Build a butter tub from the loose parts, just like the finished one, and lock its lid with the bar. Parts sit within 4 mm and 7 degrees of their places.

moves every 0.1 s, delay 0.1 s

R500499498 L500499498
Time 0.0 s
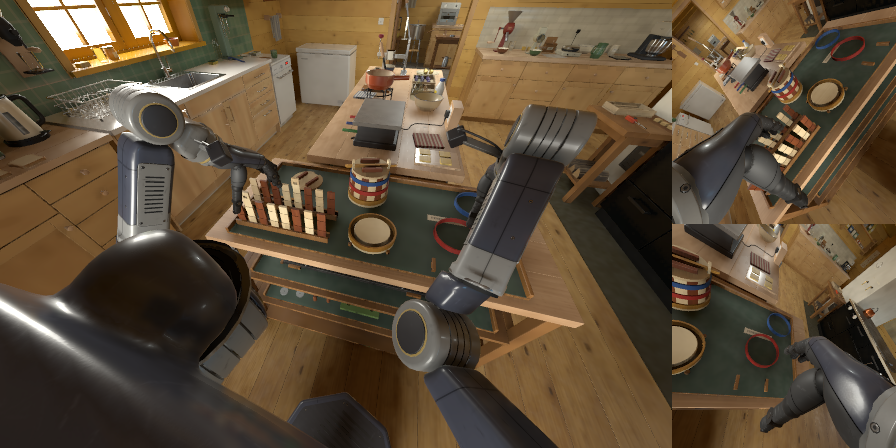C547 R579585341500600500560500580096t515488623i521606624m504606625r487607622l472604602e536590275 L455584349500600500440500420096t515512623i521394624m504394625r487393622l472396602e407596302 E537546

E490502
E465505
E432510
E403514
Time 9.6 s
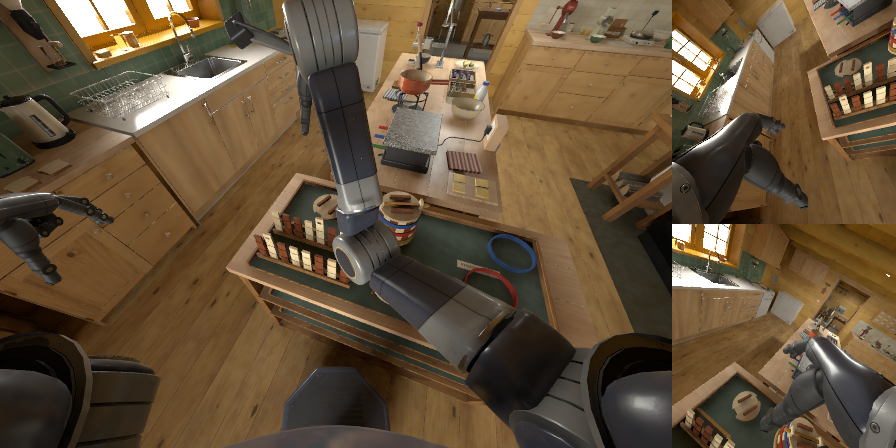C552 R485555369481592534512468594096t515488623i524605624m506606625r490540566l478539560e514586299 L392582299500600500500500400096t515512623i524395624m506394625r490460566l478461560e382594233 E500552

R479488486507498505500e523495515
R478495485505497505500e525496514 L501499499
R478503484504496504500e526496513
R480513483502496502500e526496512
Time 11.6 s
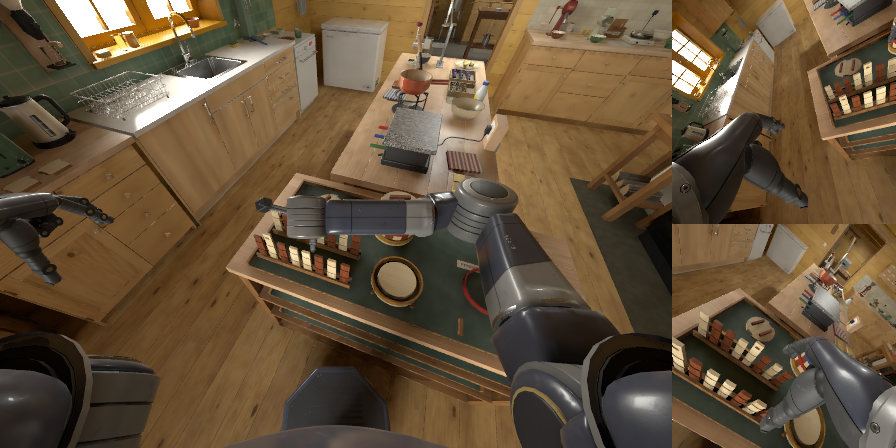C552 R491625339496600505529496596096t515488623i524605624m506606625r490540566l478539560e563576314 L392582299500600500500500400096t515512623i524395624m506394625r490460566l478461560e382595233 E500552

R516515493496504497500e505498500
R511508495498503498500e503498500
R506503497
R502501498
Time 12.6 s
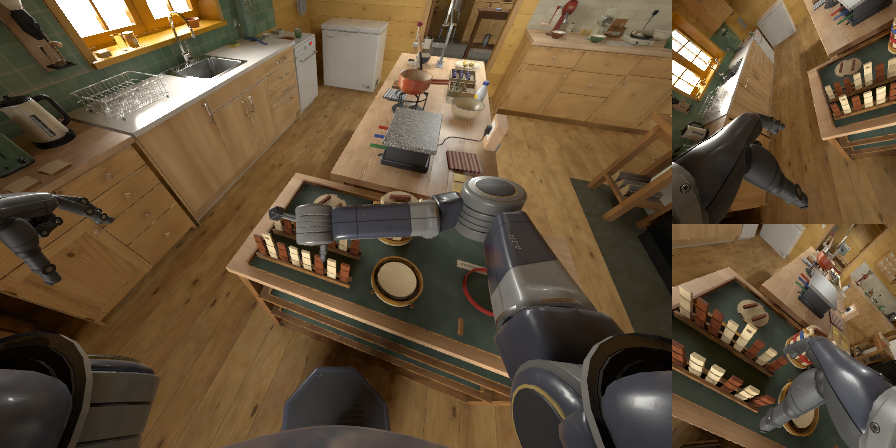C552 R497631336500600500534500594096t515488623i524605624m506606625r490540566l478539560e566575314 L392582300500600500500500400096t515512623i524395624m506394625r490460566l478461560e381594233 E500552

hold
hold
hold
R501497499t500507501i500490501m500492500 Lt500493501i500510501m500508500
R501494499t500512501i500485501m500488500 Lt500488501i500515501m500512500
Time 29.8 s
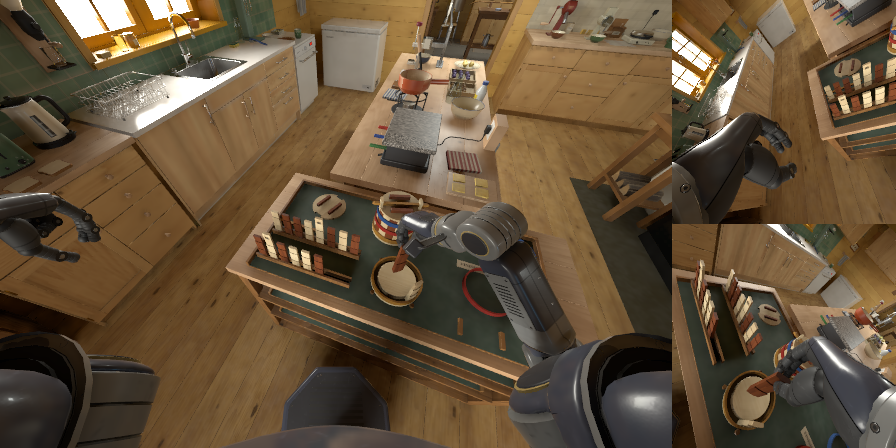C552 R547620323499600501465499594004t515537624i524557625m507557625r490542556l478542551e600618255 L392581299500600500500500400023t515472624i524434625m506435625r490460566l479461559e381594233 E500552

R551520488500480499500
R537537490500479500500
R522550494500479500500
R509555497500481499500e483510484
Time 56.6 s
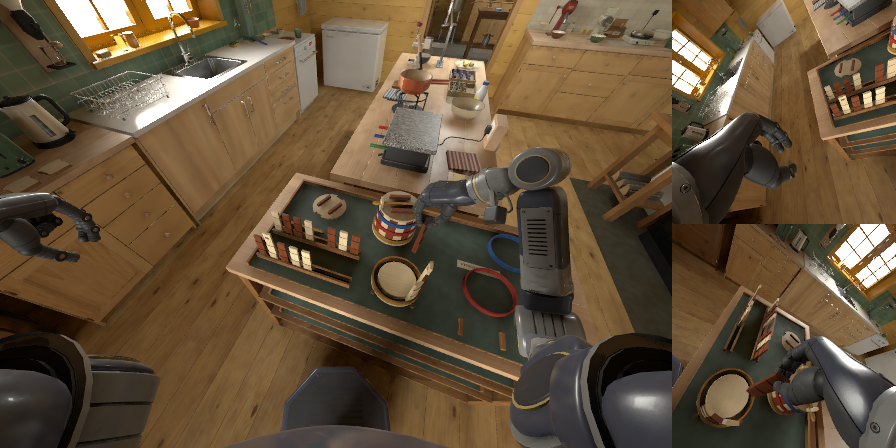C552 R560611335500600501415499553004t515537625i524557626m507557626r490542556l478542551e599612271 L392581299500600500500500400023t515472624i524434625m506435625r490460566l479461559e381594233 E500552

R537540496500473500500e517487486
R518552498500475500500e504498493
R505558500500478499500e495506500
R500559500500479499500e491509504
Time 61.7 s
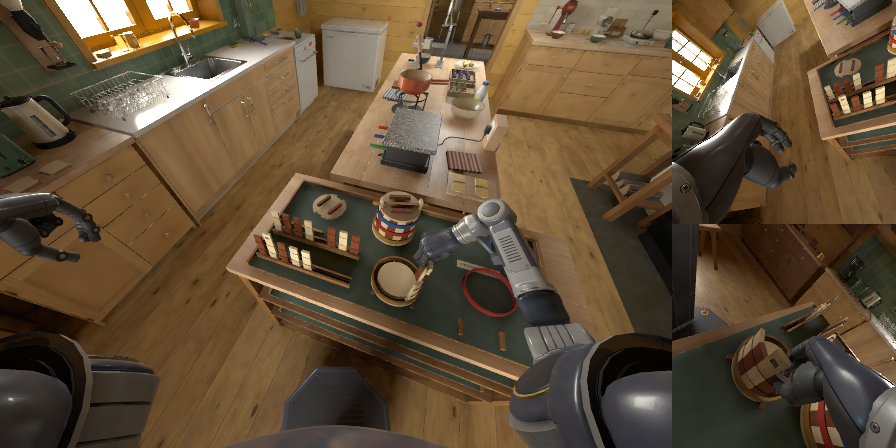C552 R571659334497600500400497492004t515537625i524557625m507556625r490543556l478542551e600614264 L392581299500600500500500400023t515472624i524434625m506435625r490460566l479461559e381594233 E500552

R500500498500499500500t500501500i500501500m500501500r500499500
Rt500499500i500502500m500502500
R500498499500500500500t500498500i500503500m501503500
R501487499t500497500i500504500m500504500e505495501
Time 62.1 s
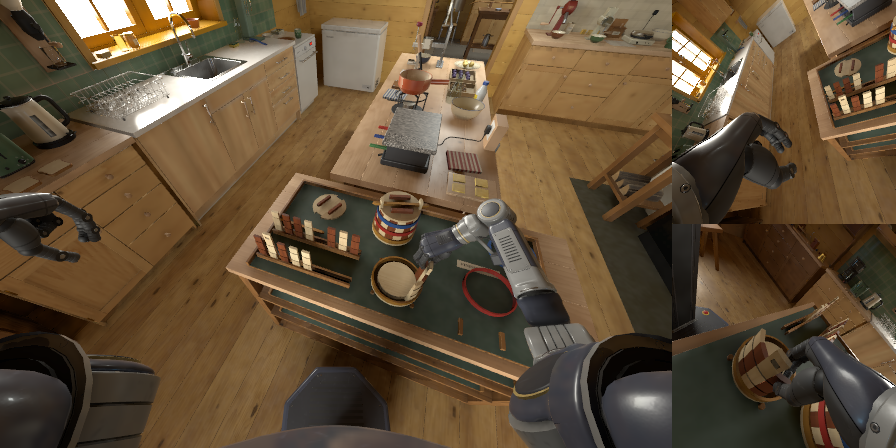C552 R571659333498600500400498491008t515535625i524558625m507558626r490542556l478542551e600614264 L392581299500600500500500400023t515472624i524434625m506435625r490460566l479461559e381594233 E500552

R500475499500501500500t500492500i500508501m500508500r500499502l500499501e508492501
R496466499500505500500i500506501r500497503l501498505
R489465500500511501500t500495500i500503500r500499506l500499504
R470477502500521500500r500499504l501498504
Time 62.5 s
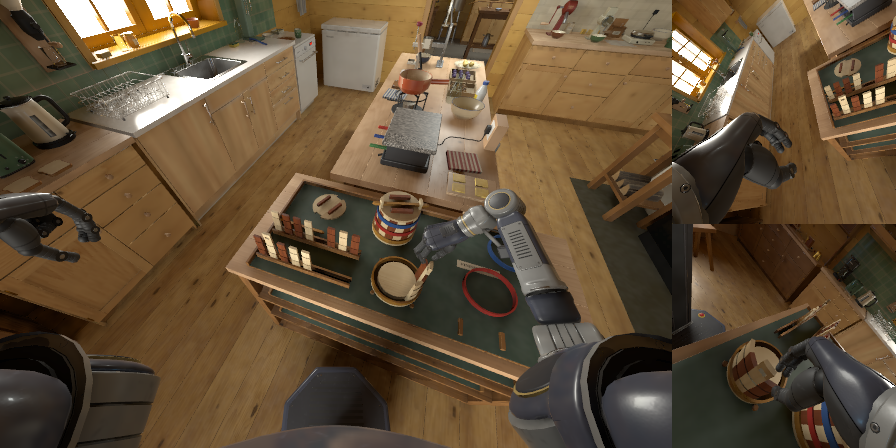C552 R570648333498600500400498497022t515528625i524566626m507565626r490540558l479540553e602612264 L392581299500600500500500400023t515472624i524434625m506435625r490460566l479461559e381594233 E500552

R450493505500530500500r500500503l500499504
R441499506500534500500m499500500r500500502l501499504e476524488
R439499506499535500500r500500502e475521492
R439499506500535500500r500500502e472519497
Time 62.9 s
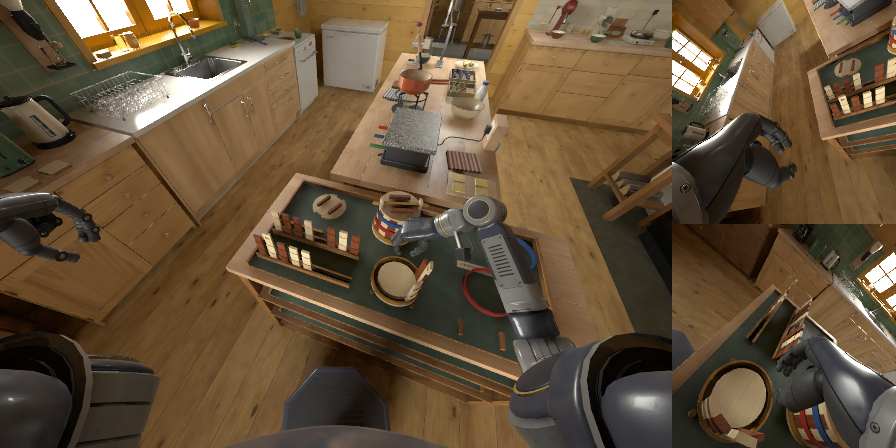C552 R549645336498600501408498540023t515527625i524565625m506566626r490540563l479539558e596619260 L392581299500600500500500400023t515472624i524434625m506435625r490460566l479461559e381594233 E500552

R440500506500535500500r500500502l500500501
R440500506500535500500r500500502
R441500506500534500500
R442500506500534500500
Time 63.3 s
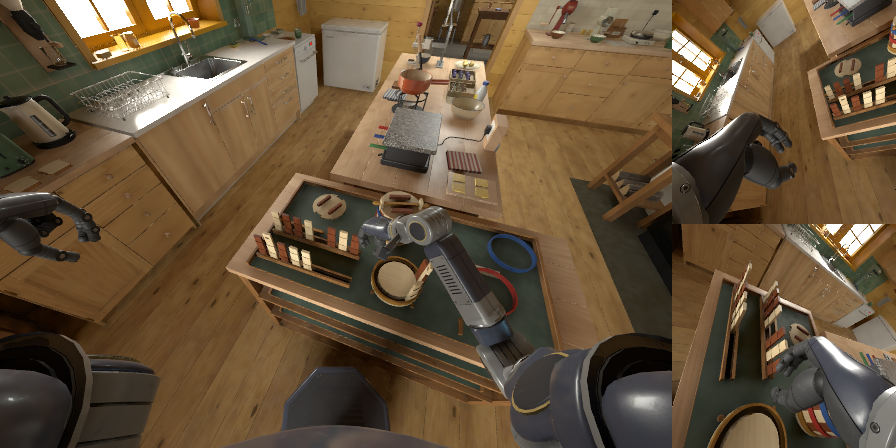C552 R523644339499600500440499580023t515527625i524565625m506566626r490540565l479539559e584626262 L392581299500600500500500400023t515472624i524434625m506435625r490460566l479461559e381594233 E500552

R443500506500534500500
R443500507500533500500
R443500507500533500500e452481549
R443500506501534500500e442476546
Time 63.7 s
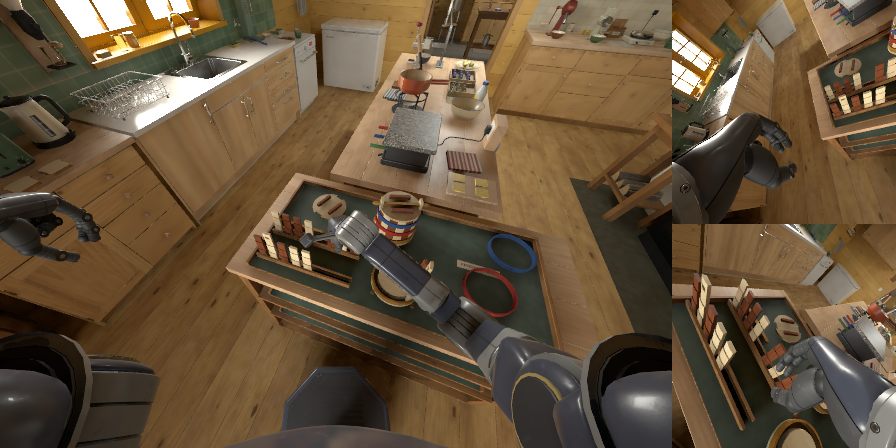C552 R498645342499600500485500599023t515527625i524565625m506566626r490540566l479539559e568625278 L392581299500600500500500400023t515472624i524434625m506435625r490460566l479461559e381594233 E500552

R443500506501534500500e432473536
R456507503500527500500e443479519
R475517499500519500500e464489505
R491526498501510501500
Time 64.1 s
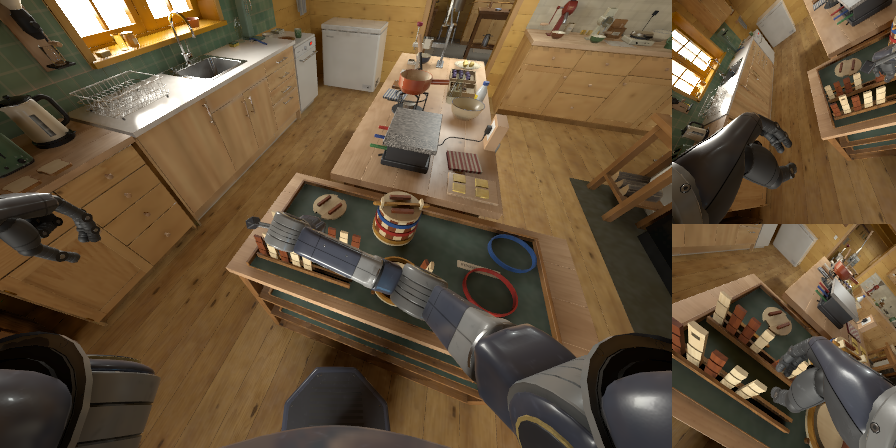C552 R477647345501600500529500596023t515527625i524565625m506566626r490540566l479539559e544615292 L392582299500600500500500400023t515472624i524434625m506435625r490460566l479461559e382594233 E500552

R499529499501503501500
R502528499
R501524499
R500515499
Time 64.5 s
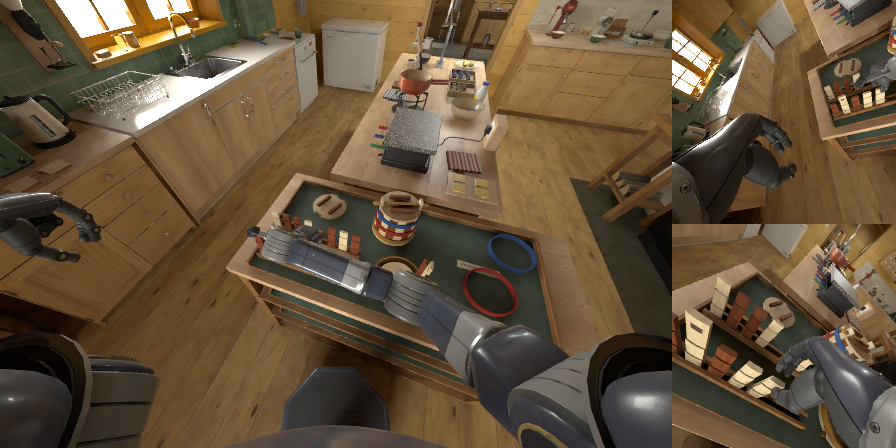C552 R475659345500600500535500594023t515527625i524565625m506566626r490540566l479539559e539616290 L392581299500600500500500400023t515472624i524434625m506435625r490460566l479461559e381594233 E500552

hold
hold
hold
hold
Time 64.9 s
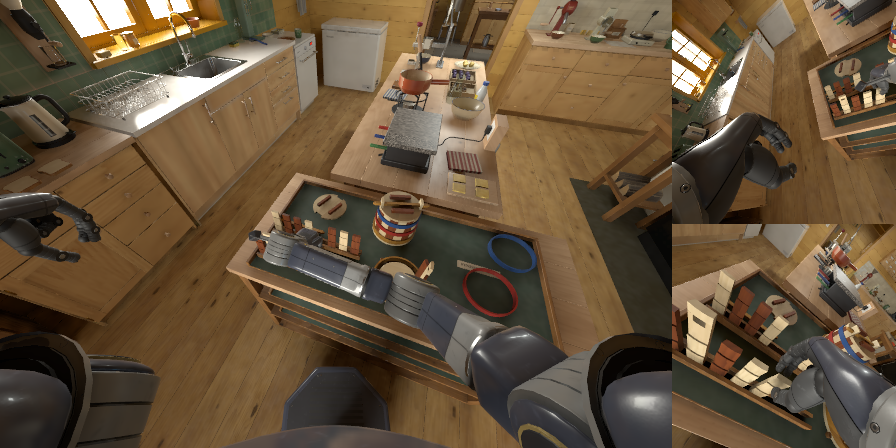C552 R475662345500600501535499594023t515527625i524565625m506566626r490540566l479539559e540617289 L392582299500600500500500400023t515472624i524434625m506435625r490460566l479461559e382594233 E500552

hold
hold
R501499499
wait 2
R502499497t500504500i500498500m500497500
R502499496t500506500i500495500m500494500
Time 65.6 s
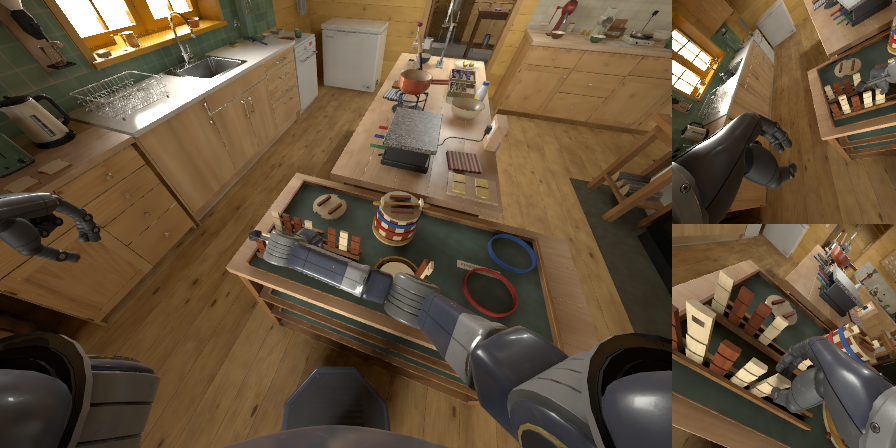C552 R476662345500600501535499594023t515527625i524565625m506566626r490540566l479539559e540617289 L392582299500600500500500400023t515472624i524434625m506435625r490460566l479461559e382594233 E500552

Rt500506500
R501500498t500506500i500495500m500494500
Rt500506500i500495500m500494500
Rt500506500i500495500m500494500
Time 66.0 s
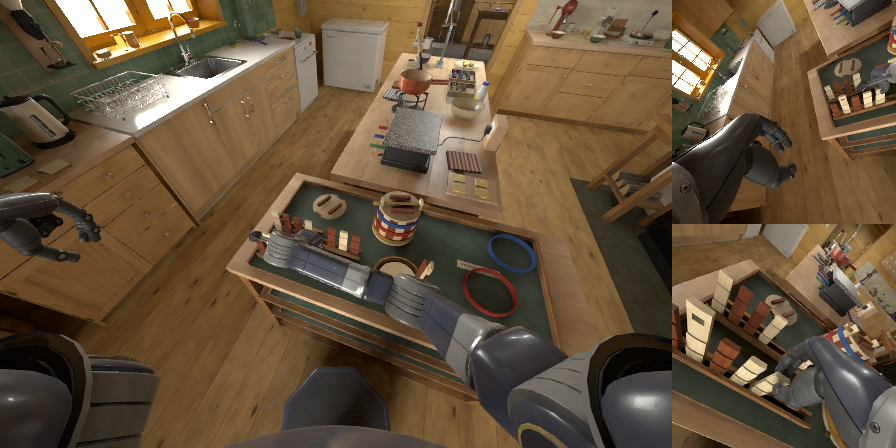C552 R476662344500600501535499594011t515534625i524560625m506560626r490540566l479539559e540617289 L392582299500600500500500400023t515472624i524434625m506435625r490460566l479461559e382594233 E500552

Ri500495500m500494500
Rt500505498i499499499m500498498
Rt500509496i499497498m500497497r500500499l500501499
R501498499t501514495i499496498m500495497r500500497l501500497
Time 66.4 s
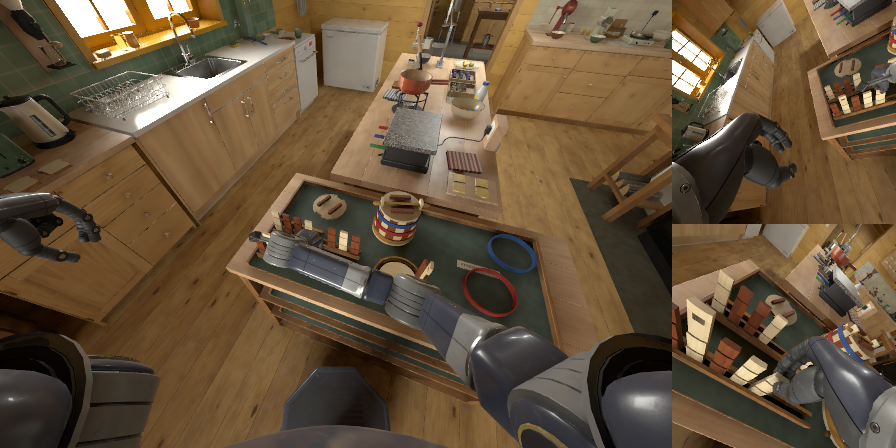C552 R476662344500600501535499594006t515535626i524557626m506556627r490540566l479539559e540617289 L392582299500600500500500400023t515472624i524434625m506435625r490460566l479461559e382594233 E500552

R501486499i499495498m500494497
R502473499500499500500t501512496r500500497l501500497
R507465499500491500500i499494498r500500497l501500497
R514465499500481500500e525500506
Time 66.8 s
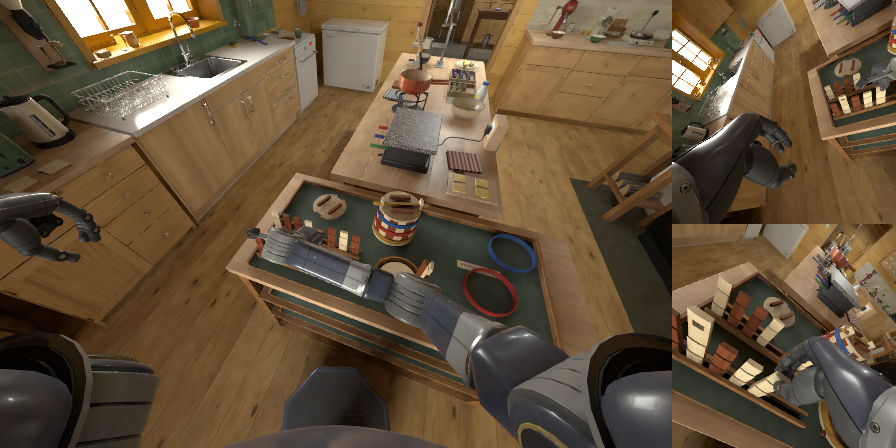C552 R476656344500600501534499594005t515537624i524557625m507557625r491540563l479539557e540616290 L392582299500600500500500400023t515472624i524434625m506435625r490460566l479461559e382594233 E500552

R532478499499473500500r500500497l500500498e546509495
R548493498499467500500e559518478
R555500498500465500500r499501497l500501498e560520466
R556500497500464500500e553515463
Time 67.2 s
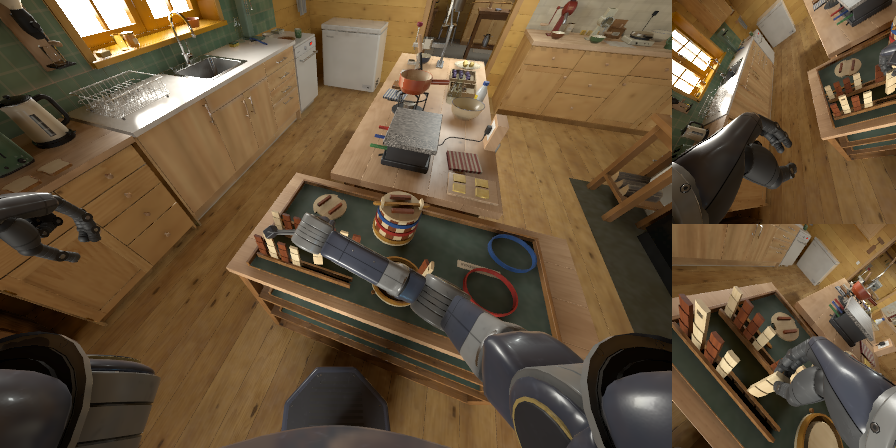C552 R488647344500600500497500600004t515537624i524557625m507557625r491540559l479539554e559620287 L392582299500600500500500400023t515472624i524434625m506435625r490460566l479461559e382594233 E500552

R555499498500464500500
R555499499500464500500r500501499l500501499
R555499499500464499500
R556500499500464499500
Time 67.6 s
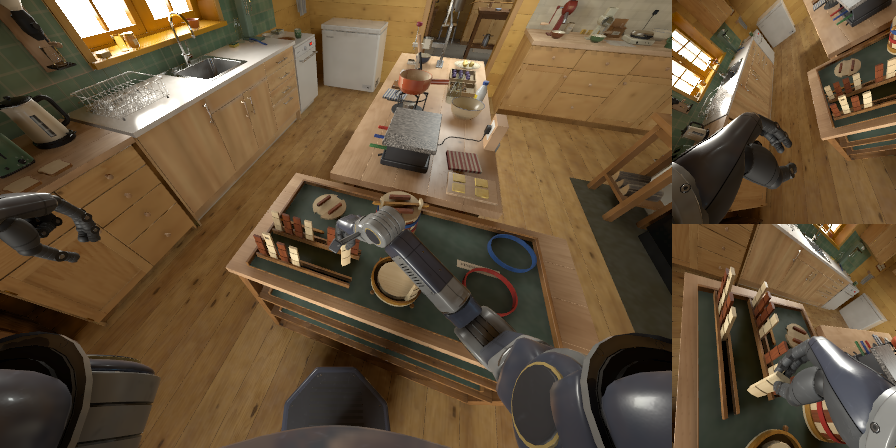C552 R511647343500600500446500584004t515537624i524557625m507557625r490541557l479540552e578625272 L392581299500600500500500400023t515472624i524434625m506435625r490460566l479461559e381594233 E500552

R557500499500464500500r500501499l500501499
R557500499500464500500e531480503
R556500499500464500500e528476510
R555499498500464500500r499502499
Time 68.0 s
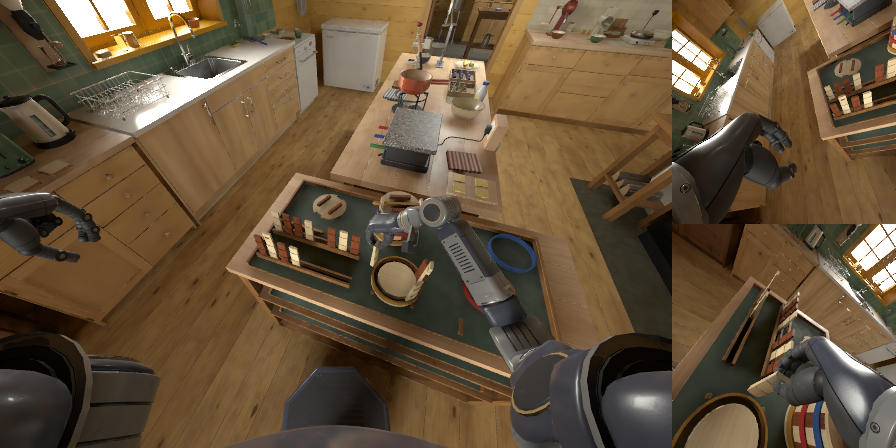C552 R535647343500600501411500545004t515537624i524557625m507557625r490542556l478542551e592619268 L392581299500600500500500400023t515472624i524434625m506435625r490460566l479461559e381594233 E500552

R555499498500464500500
R554499498500463500500
R554499499500463499500
R550501499500466499500
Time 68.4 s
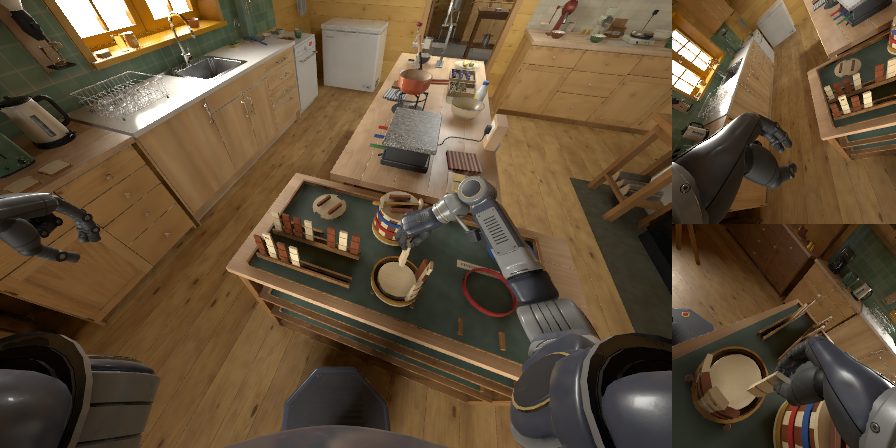C552 R559647343500600501400500493004t515537624i524557625m507557625r490543556l478542551e600609275 L392581299500600500500500400023t515472624i524434625m506435625r490460566l479461559e381594233 E500552

R533509499500474500500
R515516498500483500500
R504512498500491499500
hold
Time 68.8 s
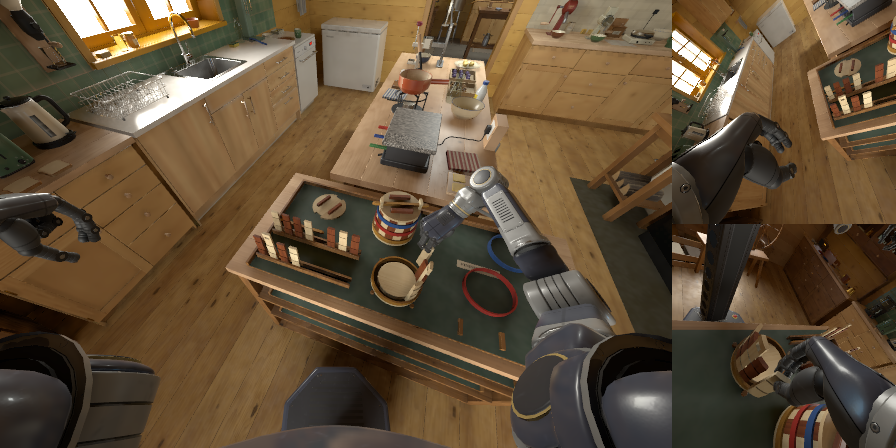C552 R573651343499600501411499455004t515537624i524557625m507557625r490543556l478542551e601601282 L392581299500600500500500400023t515472624i524434625m506435625r490460566l479461559e381594233 E500552

hold
R500500499
hold
hold
hold
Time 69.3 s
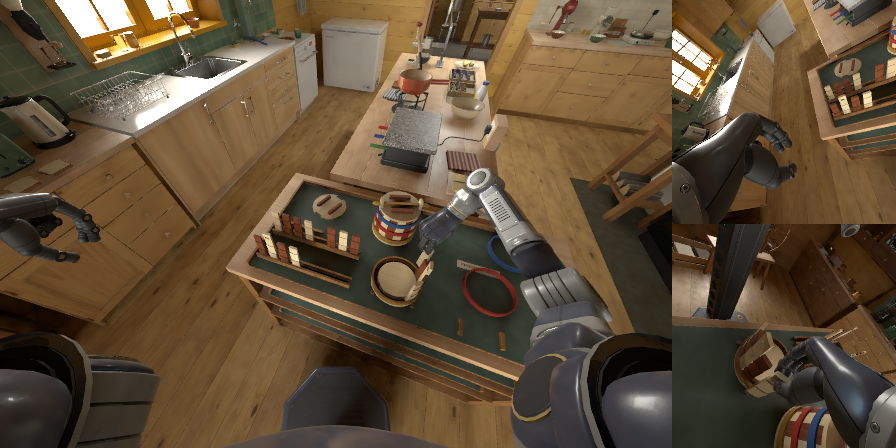C552 R574652343500600501412500453004t515537624i524557625m507557625r490543556l478542551e600601283 L392581299500600500500500400023t515472624i524434625m506435625r490460566l479461559e381594233 E500552

hold
hold
R497499499497497503500
R494500499494495507500
R494501498494497507500
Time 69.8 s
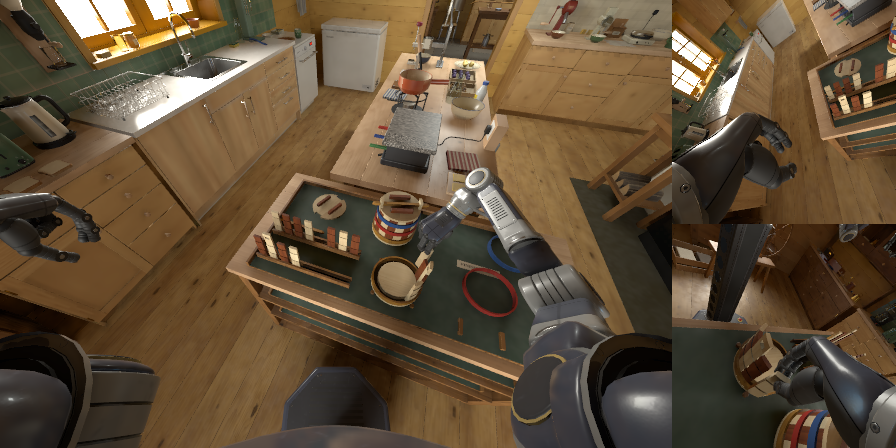C552 R572652343497600498413496450004t515537624i524557625m507557625r490543556l478542551e600600285 L392581299500600500500500400023t515472624i524434625m506435625r490460566l479461559e381594233 E500552

R496502497496499504500
R498503498498500502500
R500504498500500502500
R501504498
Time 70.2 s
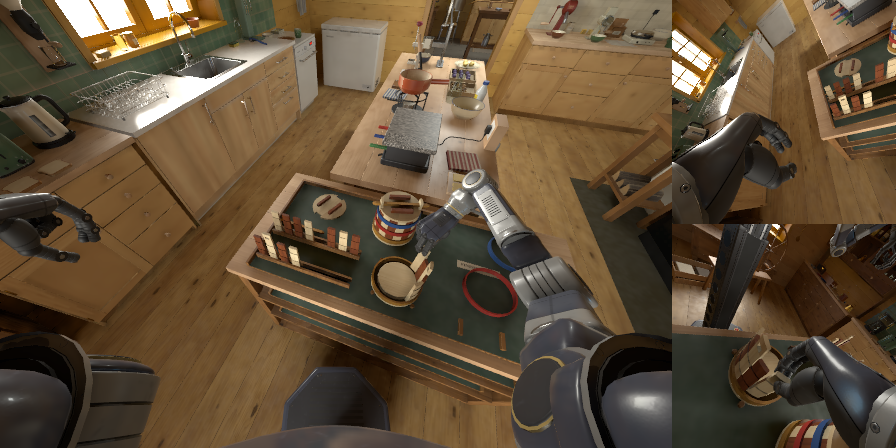C552 R571653342491599492415488449004t515537624i524557625m507557625r490543556l478542551e597599288 L392581299500600500500500400023t515472624i524434625m506435625r490460566l479461559e381594233 E500552

R501503499t502511496
R503502500500501499500
R504501500e502496502
R500504498502502497500e504500496
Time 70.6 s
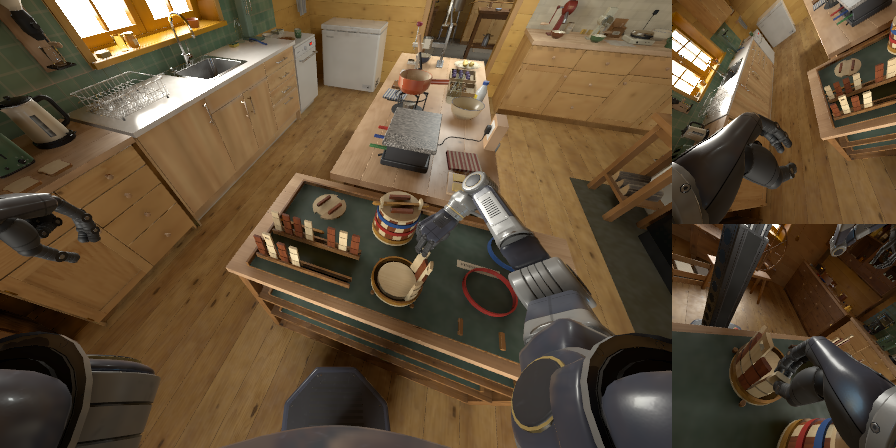C552 R571655342490599493414488450005t516537624i524557625m507556625r490543556l478542551e597600288 L392581299500600500500500400023t515472624i524434625m506435625r490460566l479461559e381594233 E500552

R495508494503503495500e505507489
R493510492503503494500
R495509494502502495500
R497506496502501497500
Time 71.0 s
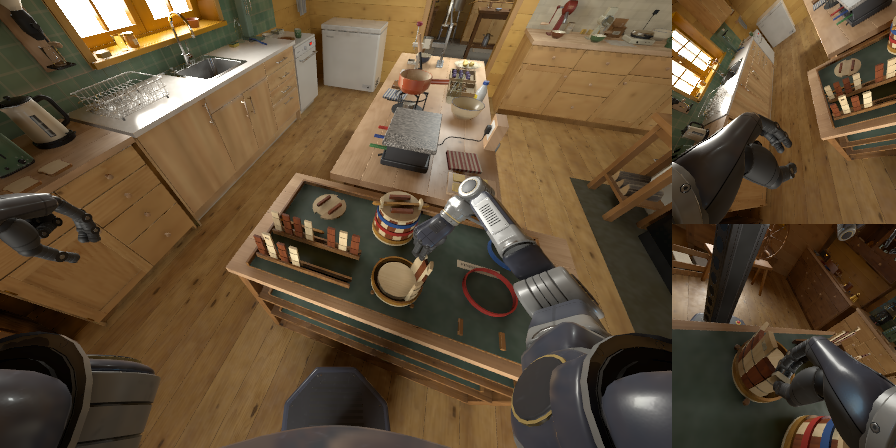C552 R570658340497600496412496453005t516537624i524557625m507556625r490543556l478542551e599602284 L392581299500600500500500400023t515472624i524434625m506435625r490460566l479461559e381594233 E500552

R499504498
hold
hold
hold
hold
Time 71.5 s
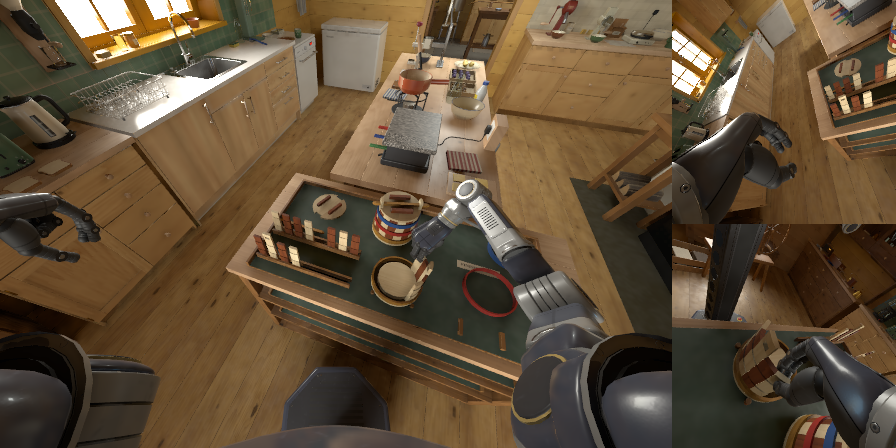C552 R569660340499600498412498453004t516537624i524557625m507556625r490543556l478542551e599603283 L392581299500600500500500400023t515472624i524434625m506435625r490460566l479461559e381594233 E500552

R500500499
R499500499
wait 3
Rt501506498i499497499m500497499
Rt500499500i500499500m500499500
Rt500499500i500502500m500502500
R501498498t500498500i500503500m500503500
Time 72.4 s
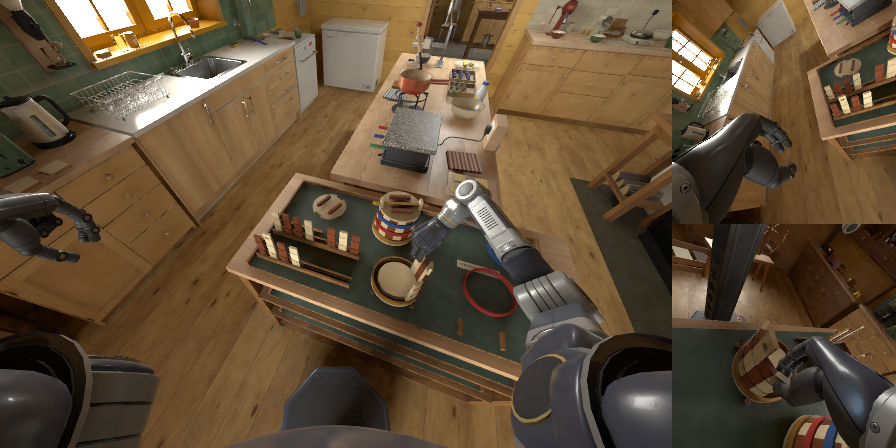C552 R569660340499600498412498453006t516536624i524558625m507557625r490543556l478542551e599603283 L392581299500600500500500400023t515472624i524434625m506435625r490460566l479461559e381594233 E500552

R501488498500501500500t500497500i500504500m500504500
R497478499500503500500t500493500i500507500m500508500r500499502l500499501
R482478501500513500500i500505500r501496503l501497503
R464485503500525500500t499496500r500499505l501498505
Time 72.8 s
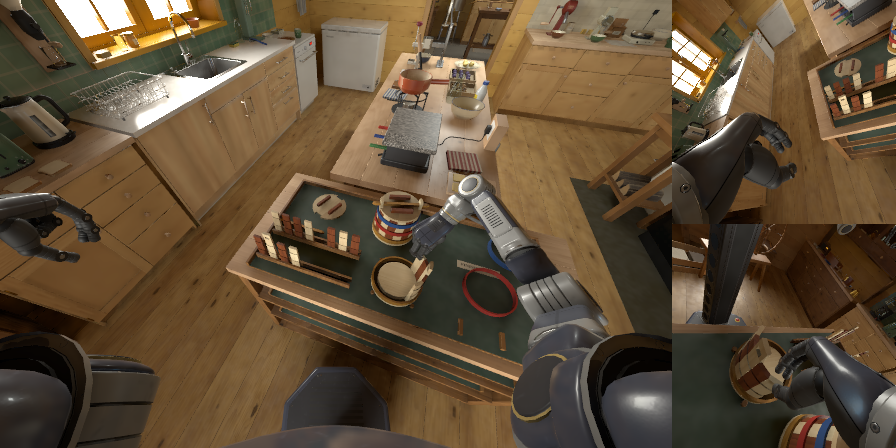C552 R567654340499600498410498457017t516531624i524563625m507563625r490543557l478541551e600603282 L392581299500600500500500400023t515472624i524434625m506435625r490460566l479461559e381594233 E500552

R451492504500532500500t499498500i500501500r500499504
R444496504500533500500r500500506l500500502e489522485
R441499505500533500500r500499505l500500502e487520488
R441500505500534500500
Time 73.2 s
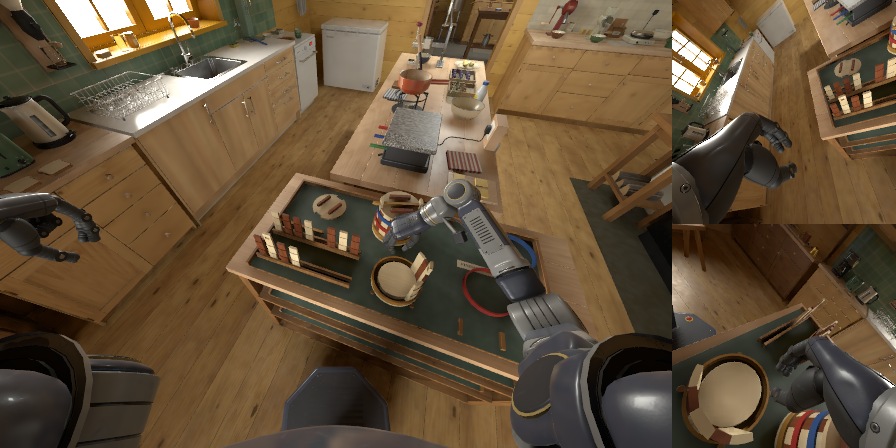C552 R546651342499600498400499502023t515528624i524565625m507566625r490540563l478539556e597611276 L392581299500600500500500400023t515472624i524434625m506435625r490460566l479461559e381594233 E500552

R441500505500534500500r500500502l500500502
R441500505501533500500
R441500505501533499500l501500502
R441500505500534499500
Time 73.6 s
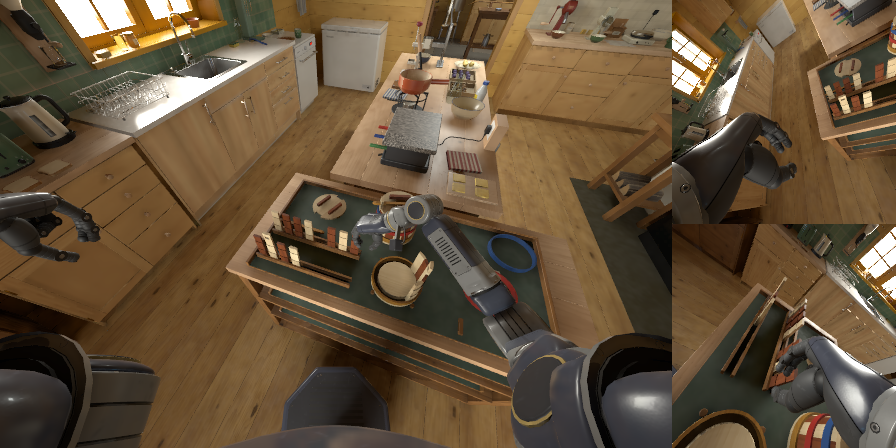C552 R520651345498600498413499550023t515528624i524565625m507566625r490540566l478539558e588619273 L392581299500600500500500400023t515472624i524434625m506435625r490460566l479461559e381594233 E500552

R441500505501534500500
R441500505501533500500
R441500505501533499500e454493530
R441501506501534499500e447486534
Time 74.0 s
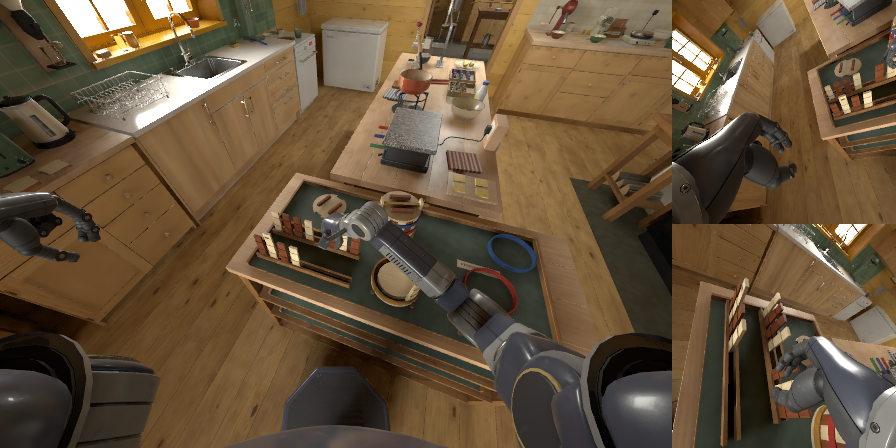C552 R495650348498600499448500585023t515528624i524565625m507566625r490540566l479539559e573621281 L392581299500600500500500400023t515472624i524434625m506435625r490460566l479461559e381594233 E500552

R441500507501534499500e438482533
R442500506501533499500e430477527
R446499505501531499500e428472519
R450498504501529500500e427468510
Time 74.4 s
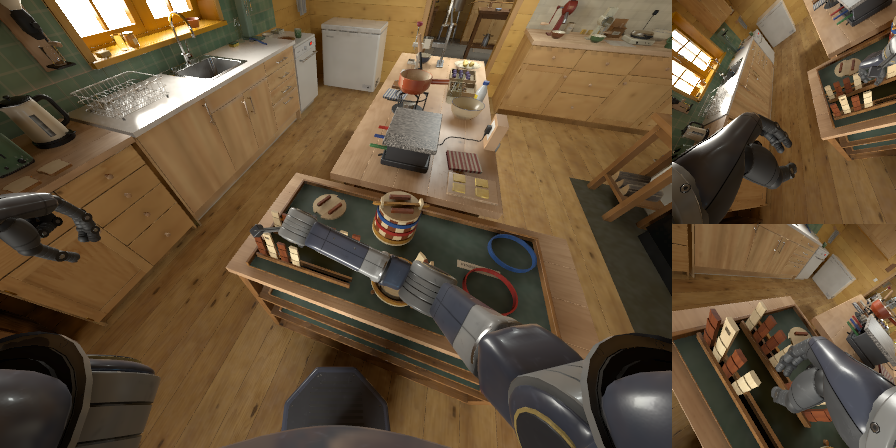C552 R469651351500600499495501600023t515528624i524565625m507566625r490540566l479539559e548614294 L392581299500600500500500400023t515472624i524434625m506435625r490460566l479461559e381594233 E500552

R461506503501527500500e435470499
R475518501501524500500
R489524499501516500500
R498523499
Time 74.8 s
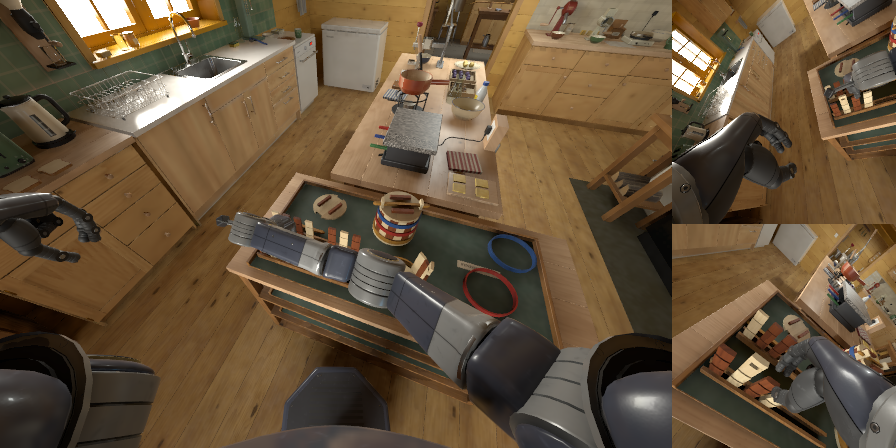C552 R454656352500600500532500595023t515528624i524565625m507566625r490540566l479539559e520602295 L392582299500600500500500400023t515472624i524434625m506435625r490460566l479461559e382594233 E500552

R502516500
R503507499500500501500
hold
R501499499
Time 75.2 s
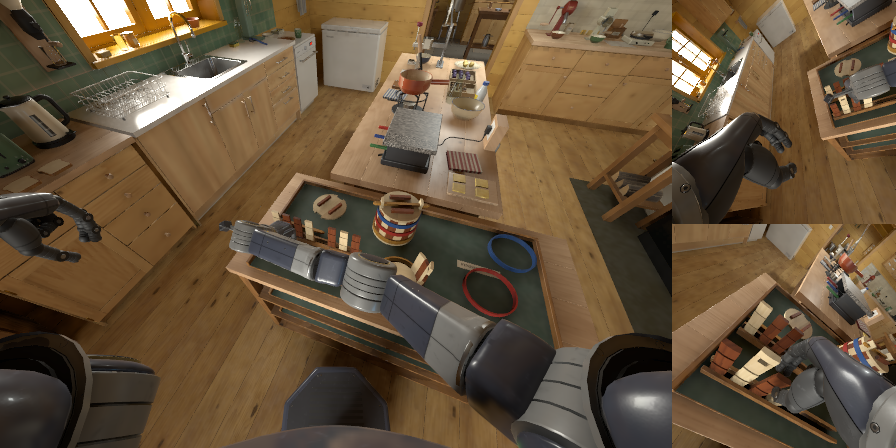C552 R454662352500600500534500594023t515528624i524565625m507566625r490540566l479539559e516601292 L392582299500600500500500400023t515472624i524434625m506435625r490460566l479461559e382594233 E500552

hold
hold
hold
hold
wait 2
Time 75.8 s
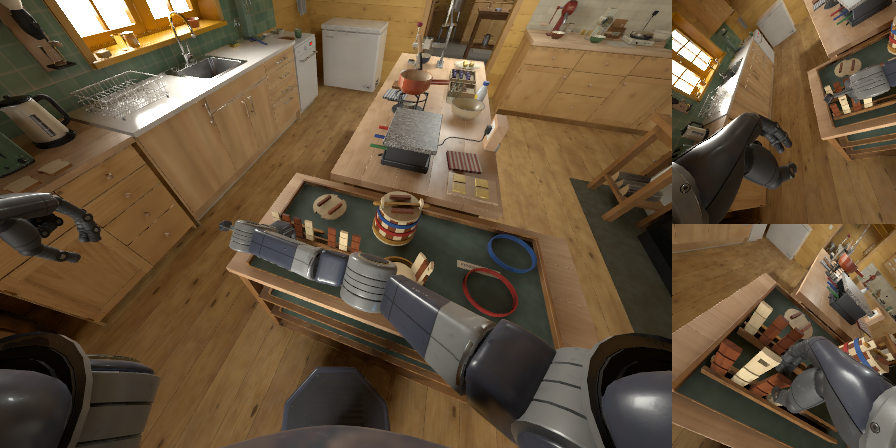C552 R454662352500600500534500594023t515528624i524565625m507566625r490540566l479539559e516601292 L392582299500600500500500400023t515472624i524434625m506435625r490460566l479461559e382594233 E500552

R502499499
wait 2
Rt500501500m499499500
Rt500505500i500495500m499495500
Rm500495500
Rt500505500i500495500m500495500
Rt500505500i500495500m500495500
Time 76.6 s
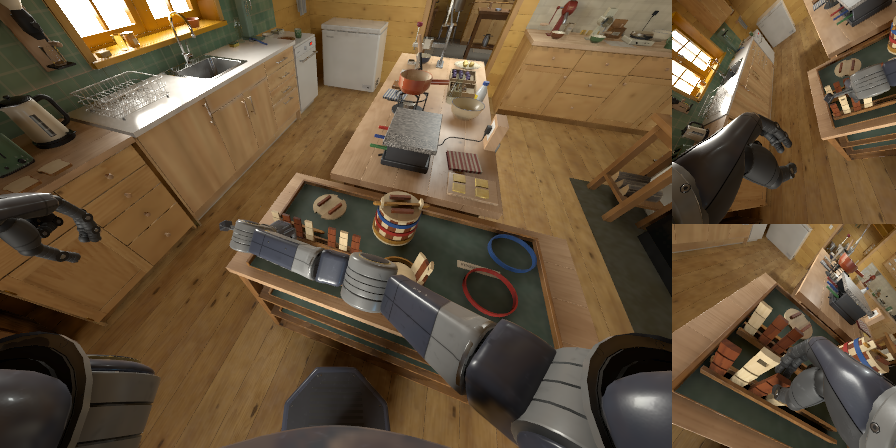C552 R454662352500600500534500594014t515532624i524561625m506562625r490540566l479539559e516601292 L392582299500600500500500400023t515472624i524434625m506435625r490460566l479461559e382594233 E500552

Rt500504500i500495500m500495500
Rt500505500i500495500m500495500
Rt500501500i500495500m500494500
Rt500503499i499499499m500498499
